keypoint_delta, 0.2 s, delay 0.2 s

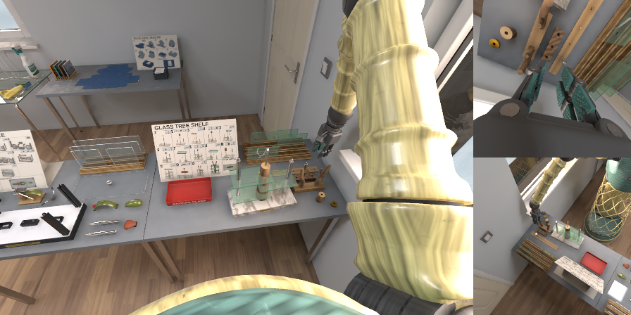R 391 687 734, -2 99 13, -34 -13 93, 30. Base. Head -23 45. Camera 894, 0 71 71, 100 0 0

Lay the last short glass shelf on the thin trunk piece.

R518518570496497469515508475 E501500
